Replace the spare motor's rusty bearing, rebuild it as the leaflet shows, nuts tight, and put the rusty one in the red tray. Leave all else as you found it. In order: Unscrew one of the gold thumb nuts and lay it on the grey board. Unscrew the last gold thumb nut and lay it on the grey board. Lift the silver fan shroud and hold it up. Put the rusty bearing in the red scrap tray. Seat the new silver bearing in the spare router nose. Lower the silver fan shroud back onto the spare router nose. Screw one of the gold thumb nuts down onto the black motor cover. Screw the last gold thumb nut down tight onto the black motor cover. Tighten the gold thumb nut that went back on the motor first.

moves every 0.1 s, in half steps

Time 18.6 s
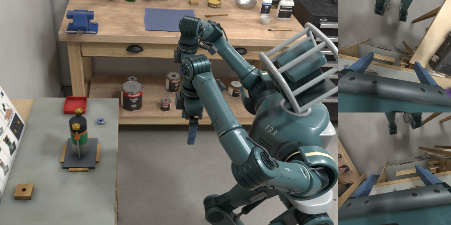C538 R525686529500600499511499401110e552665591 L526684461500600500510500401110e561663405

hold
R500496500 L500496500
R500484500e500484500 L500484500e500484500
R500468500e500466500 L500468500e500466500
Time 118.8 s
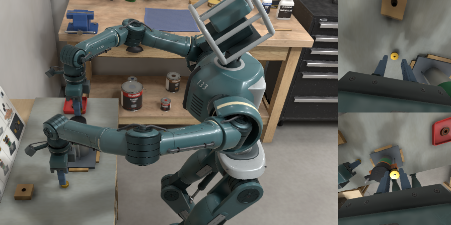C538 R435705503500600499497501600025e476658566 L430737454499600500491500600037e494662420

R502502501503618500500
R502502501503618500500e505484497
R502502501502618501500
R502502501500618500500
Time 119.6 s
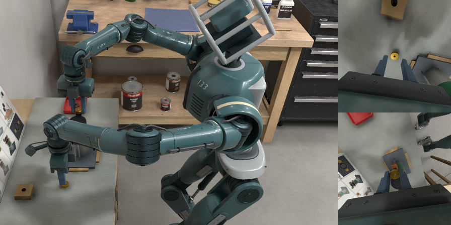C538 R435705503500600500600500491025e477653566 L430737454499600500491500600037e494662420

R500502500500572500500
hold
hold
hold
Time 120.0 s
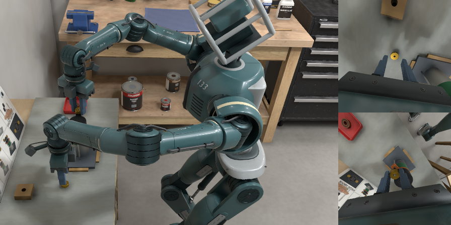C538 R435705503500600500592500461025e477652565 L430737454499600500491500600037e494662420

R500502500500450500514
R500500500500400500509
R500500500500376500500
R500500500500376500500
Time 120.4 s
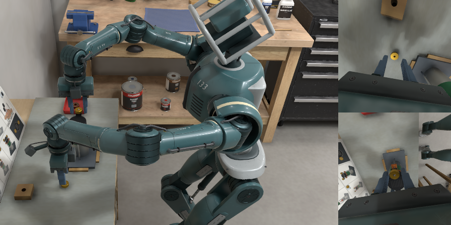C538 R435705503500600500597500526034e477654566 L430737454499600500491500600037e494662420

R500500500500376500500
R498500499498376499500
R500500500498376499500
R500500500500376500500
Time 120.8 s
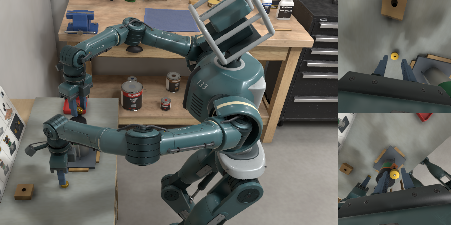C538 R435705503500600500541500591034e476656566 L430737454499600500491500600037e494662420

R500500500500376500500
R500500500500376500500
R500500500498376499500
R500500500498376499500
